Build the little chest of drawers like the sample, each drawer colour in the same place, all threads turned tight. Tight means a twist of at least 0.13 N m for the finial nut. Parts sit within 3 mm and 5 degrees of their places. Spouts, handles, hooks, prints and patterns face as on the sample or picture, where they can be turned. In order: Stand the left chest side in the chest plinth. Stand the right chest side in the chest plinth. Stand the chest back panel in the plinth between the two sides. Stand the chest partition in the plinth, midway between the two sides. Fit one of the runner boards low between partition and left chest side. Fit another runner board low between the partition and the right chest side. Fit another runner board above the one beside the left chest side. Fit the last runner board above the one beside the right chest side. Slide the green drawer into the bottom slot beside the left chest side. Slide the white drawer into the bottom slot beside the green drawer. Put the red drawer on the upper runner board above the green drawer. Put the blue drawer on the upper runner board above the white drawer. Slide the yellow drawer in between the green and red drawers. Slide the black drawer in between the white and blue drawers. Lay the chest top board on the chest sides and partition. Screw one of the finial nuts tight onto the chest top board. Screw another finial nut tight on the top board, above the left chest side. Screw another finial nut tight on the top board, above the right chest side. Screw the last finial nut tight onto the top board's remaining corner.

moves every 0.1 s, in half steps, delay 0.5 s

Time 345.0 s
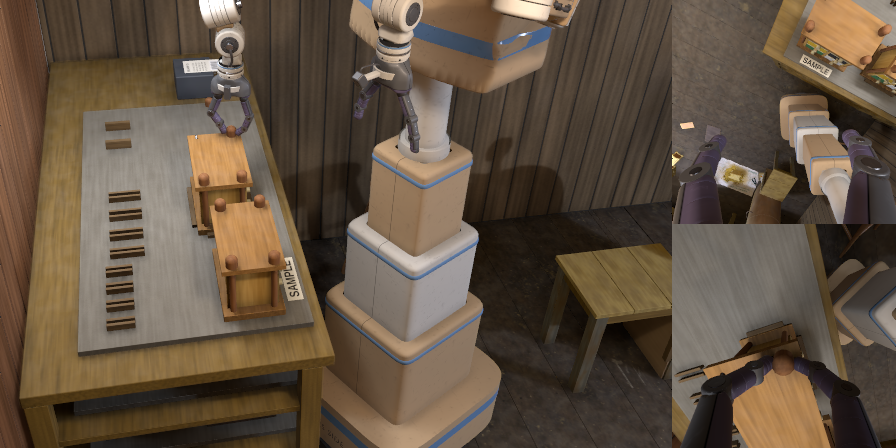C538 R451760675498600500597502475019t500481646i500517646e448665722 L533698577500600500434500575126t500575646i500426647e581620556

R506498502498616499500e500500493
R506498502498616499500e499496492
R504496501497614500500
R504496501499614502500
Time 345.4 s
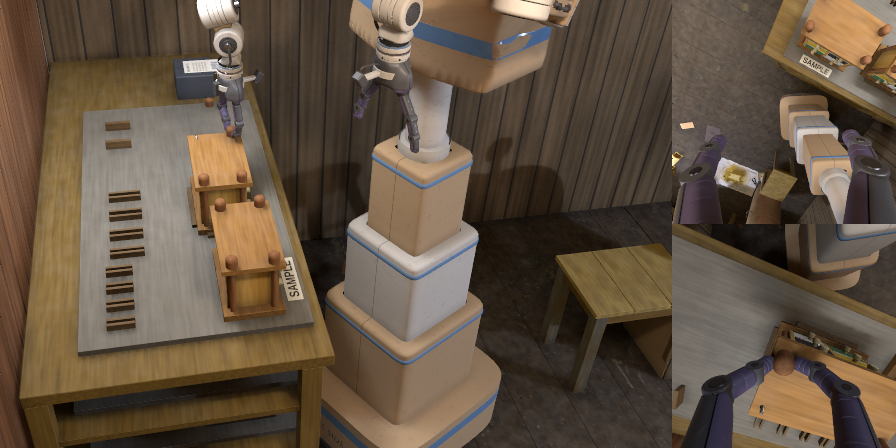C538 R451760675498600500542501409019t500482646i500517646e448668723 L533698577500600500434500575126t500575646i500426647e581620556

R504498501498616499500
R504498501498608499500
R504496501500568500500
R504496501500524500500
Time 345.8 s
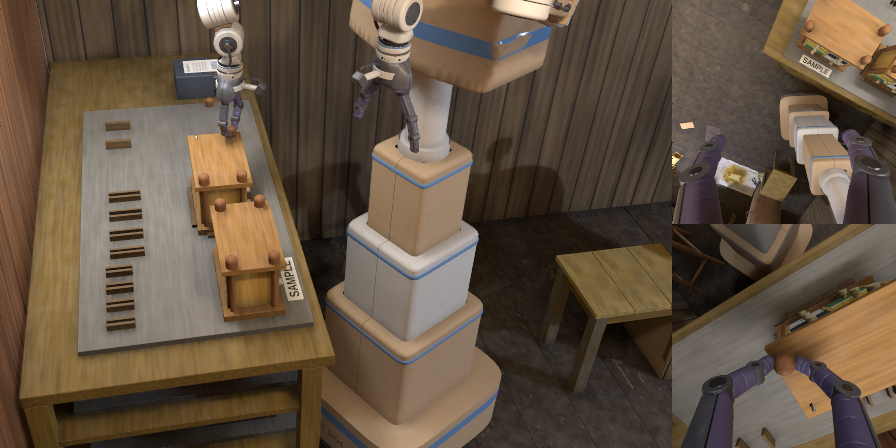C538 R451760676499600500458500409019t500483646i500518647e448667723 L533698577500600500434500575126t500575646i500426647e581620556

hold
hold
Rt500504499i500493498
R503496500500494500500t500499500i500499500
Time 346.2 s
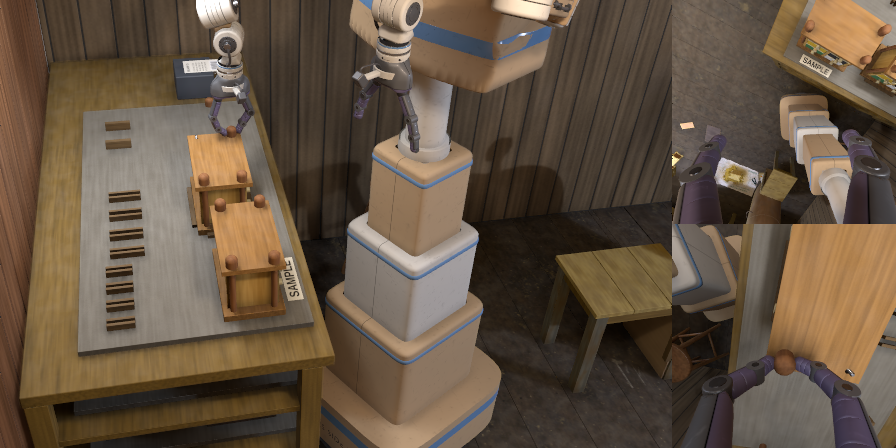C538 R451760676499600500404499470019t500483646i500518647e449671724 L533698577500600500434500575126t500575646i500426647e581620556

R503498500500480500500t500498500i500502500e497492490
R504498501502464501500t500496500i500504500
R504496501502432501500
R503496500500404500500
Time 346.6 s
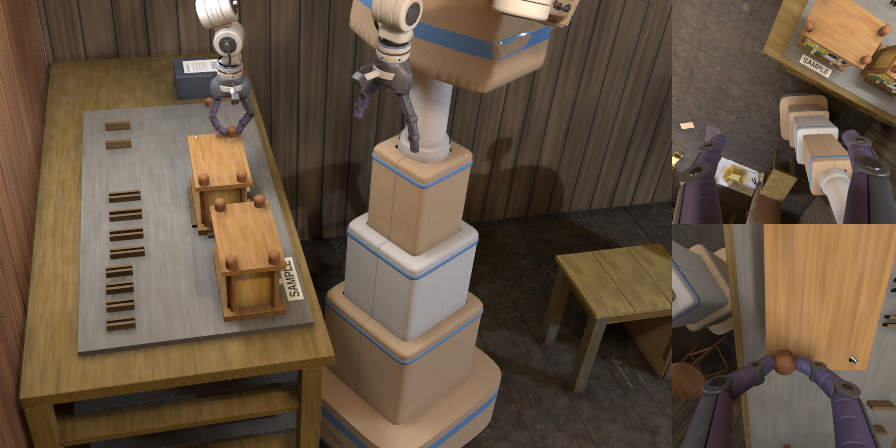C538 R451760676499600500402499481019t500483646i500518647e449671724 L533698577500600500434500575126t500575646i500426647e581620556

R503496500500392500500
R503496500502386501500t500499500
R502496501503388500500e496484489
R502498501503386500500
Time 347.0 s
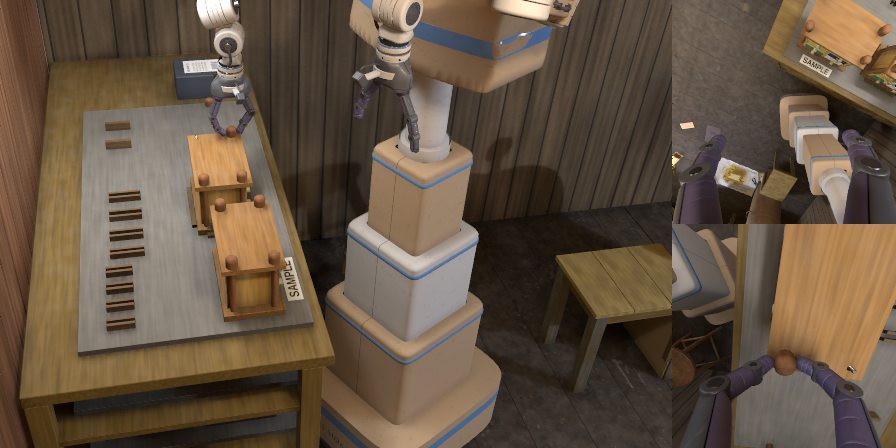C538 R451760676499600501408499460025t500480646i500521647e449670724 L533698577500600500434500575126t500575646i500426647e581620556

R503496500500386500500
R504496501500388500500
R502496501503388500500e496484485
R502498501503386500500
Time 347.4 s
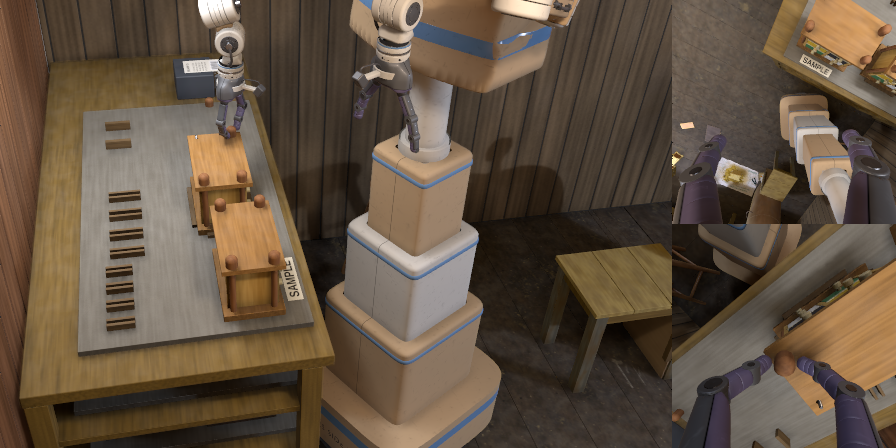C538 R451760675498600500466500406028t500478646i500522647e448668723 L533698577500600500434500575126t500575646i500426647e581620556

R503496500502388501500
R504496501502388501500
R504496501500390500500e497482488
R502496501501386498500
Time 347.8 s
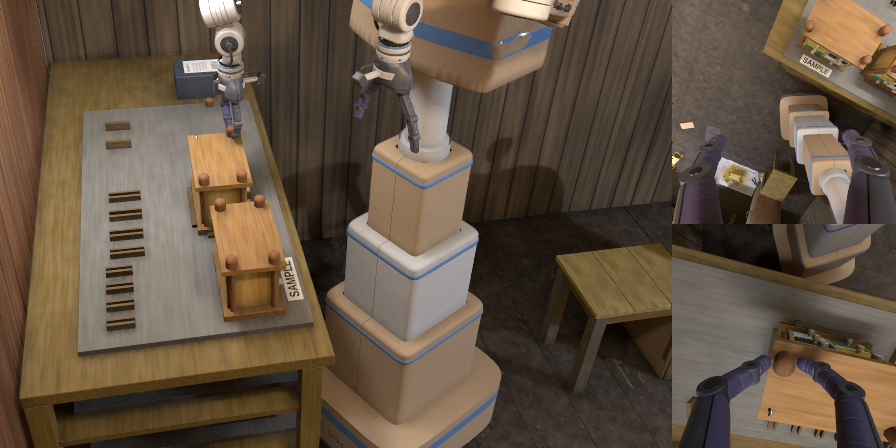C538 R451760676499600500549500413028t500477646i500522647e448665723 L533698577500600500434500575126t500575646i500426647e581620556

R502496501502384501500
R503498500502388501500
R503498500502386501500
R502496501502388501500e499484484
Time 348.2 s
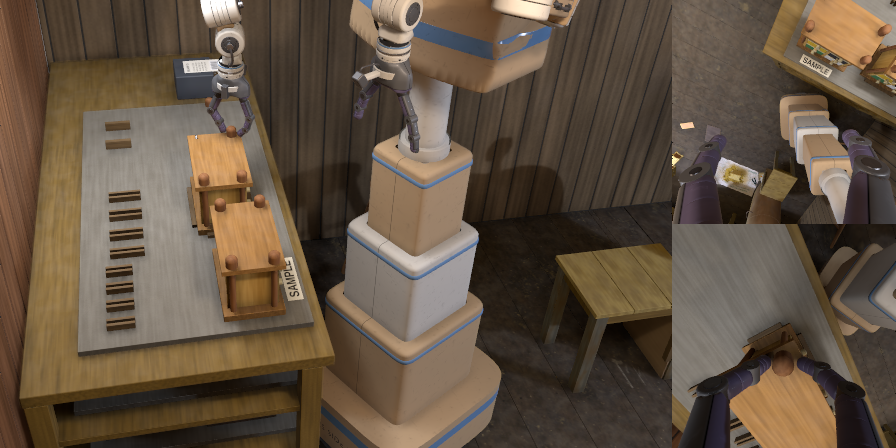C538 R451760675499600500598501479028t500477646i500522647e447662721 L533698577500600500434500575126t500575646i500426647e581620556

R503496502503388500500
R504496501503386500500
R503496500500384500500
R502496501500386500500e500494497
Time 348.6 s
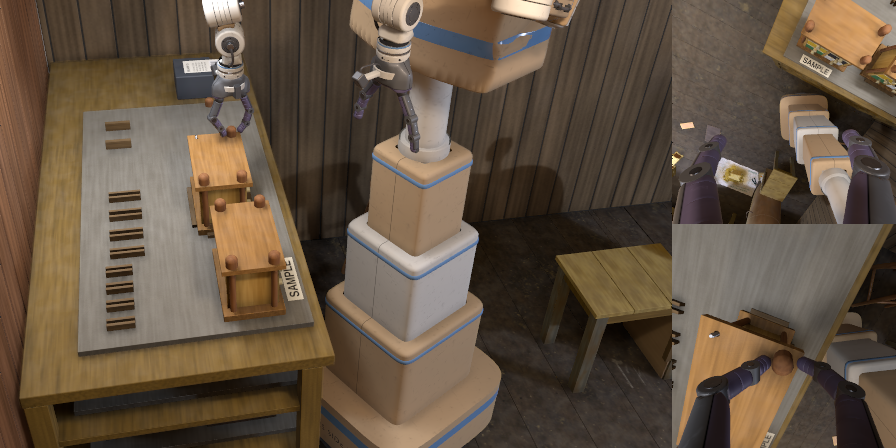C538 R451760675499600500580501560028t500477646i500522647e446658719 L533698577500600500434500575126t500575646i500426647e581620556

R503498502503386500500e501504496
R503498502503386500500
R503496500500386500500
R503496500500388500500
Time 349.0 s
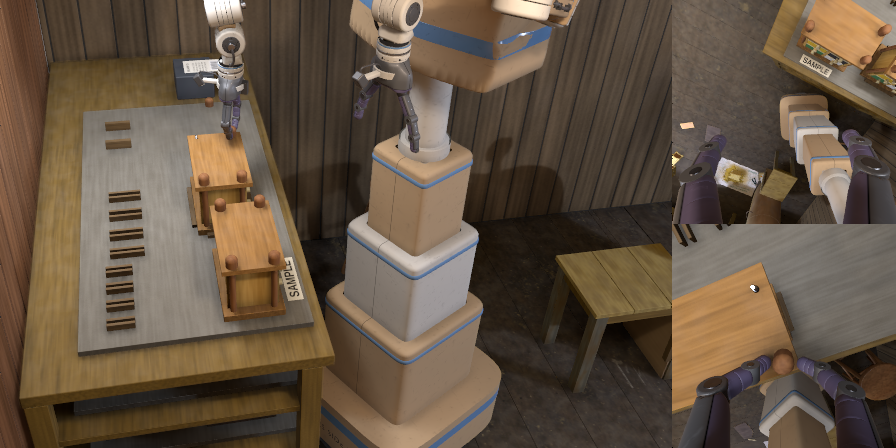C538 R451760675499600500508500600028t500477646i500522647e446655716 L533698577500600500434500575126t500575646i500426647e581620556

R503496500502388501500
R502496501503394500500
R502496501501432498500
R502498501500476500500
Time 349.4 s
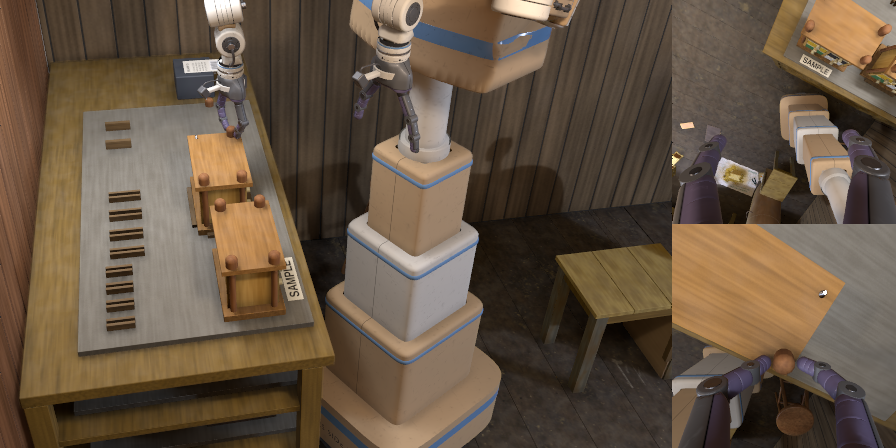C538 R451760675499600500430499571028t500477646i500522647e446654716 L533698577500600500434500575126t500575646i500426647e581620556

hold
hold
Rt500505500i500494500
R503496500500502500500
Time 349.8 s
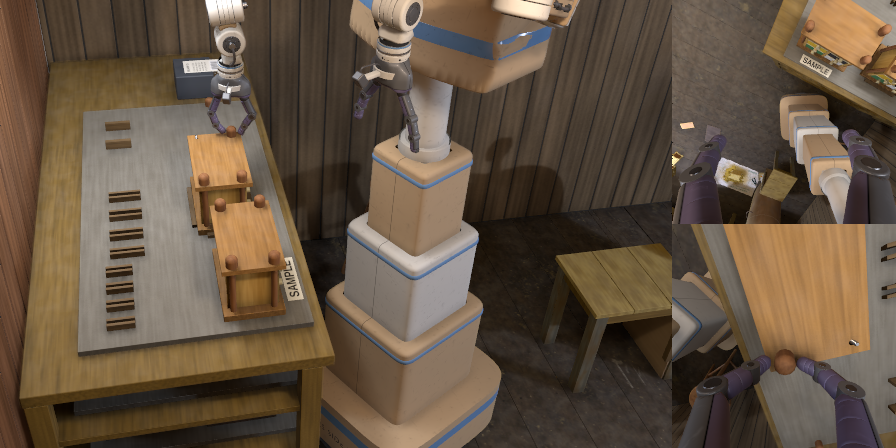C538 R451760676499600501400499501028t500477646i500522647e446651713 L533698577500600500434500575126t500575646i500426647e581620556

R503496500500504500500t500505500
R503496500500514500500i500499499
R503498500500554500500t500503499i500494498
R502498501497596500500t500504498i500491497
R502498501497612500500
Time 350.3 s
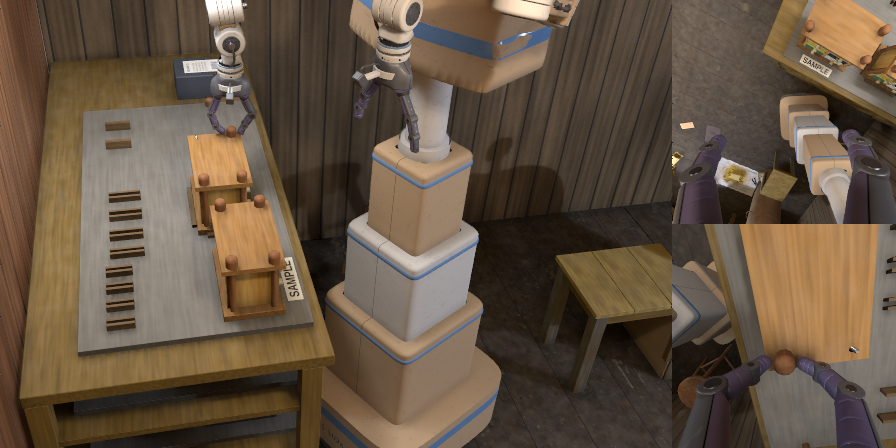C538 R451760675499600500400499497027t500478646i500522647e446651713 L533698577500600500434500575126t500575646i500426647e581620556

R503496502499612502500t500504498
R503496502500616500500
R504498501498618499500t500505499i500493498
R503496500499616502500
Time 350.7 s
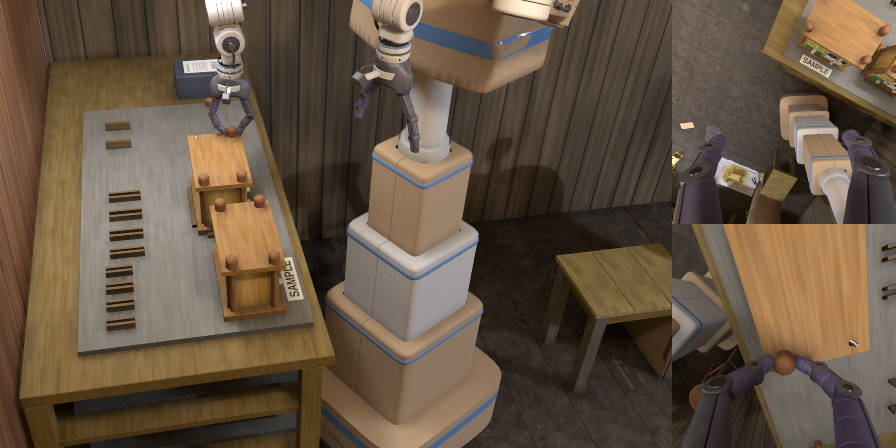C538 R451760675499600500401499516022t500481646i500519647e446652714 L533698577500600500434500575126t500575646i500426647e581620556

R503496500499618502500
R503498500497616500500e502510501
R503498500497616500500
R503496500500614500500
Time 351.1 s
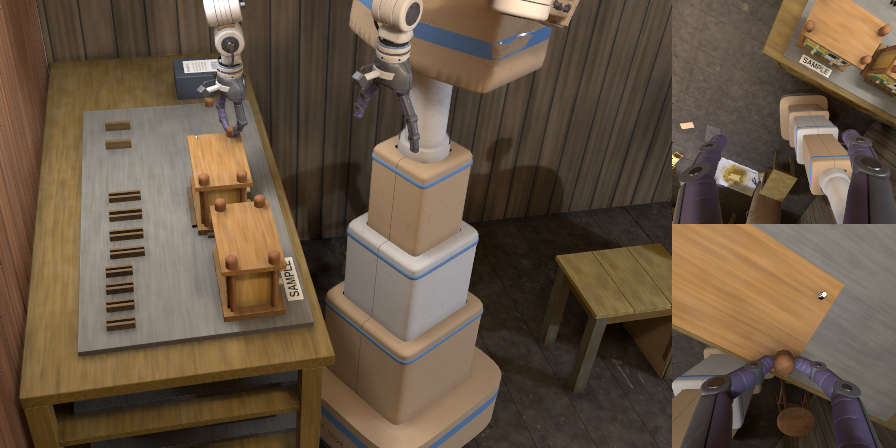C538 R451760675499600500447499585020t500481646i500518647e446656717 L533698577500600500434500575126t500575646i500426647e581620556

R502496501500616500500
R504498501497618500500
R504498501497618500500
R502498501500614500500
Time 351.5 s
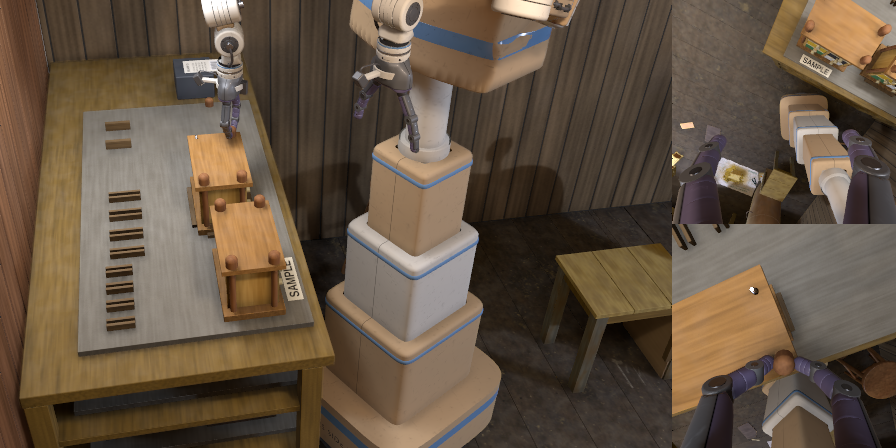C538 R451760675499600500532501595020t500482646i500518647e446659719 L533698577500600500434500575126t500575646i500426647e581620556

R502498501500616500500
R504496501499614502500e503510500
R504496501497616500500
R503498500497616500500
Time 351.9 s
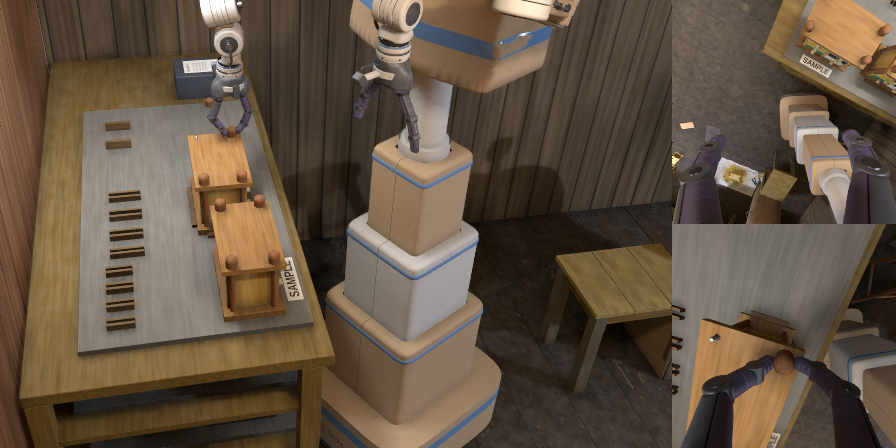C538 R451760675499600500593501536020t500482646i500518647e447663721 L533698577500600500434500575126t500575646i500426647e581620556

R502498501500616500500
R504498501500616500500e502508497
R504498501497616500500e498494496
R503496500497614500500
